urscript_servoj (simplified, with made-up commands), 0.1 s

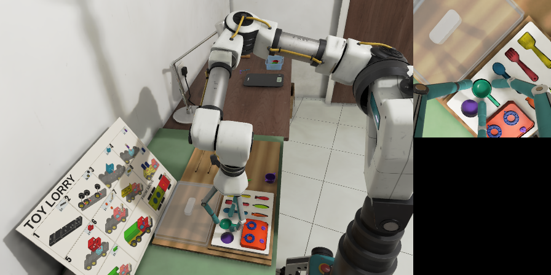R joints 114 4 -111 104 -85 68 79, 414 127 40, 12 1 -99, -94 -31 -12, 38, tips 0 -25 199, 22 13 200, -22 13 199. Torso joints 255. Camera 255 610 699, 30 -76 -58, -95 -30 -9
servoj([1.9961, 0.0736, -1.9312, 1.8073, -1.4761, 1.1896, 1.3713])
rq_move(200)
set_thumb([0.000, -0.025, 0.199])
set_index([0.022, 0.013, 0.200])
set_middle([-0.022, 0.013, 0.199])
set_torso([0.255])

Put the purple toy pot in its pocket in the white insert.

servoj([2.0060, 0.0762, -1.9213, 1.8102, -1.4648, 1.1982, 1.3691])
rq_move(195)
set_thumb([0.000, -0.027, 0.199])
set_index([0.024, 0.014, 0.200])
set_middle([-0.023, 0.014, 0.199])
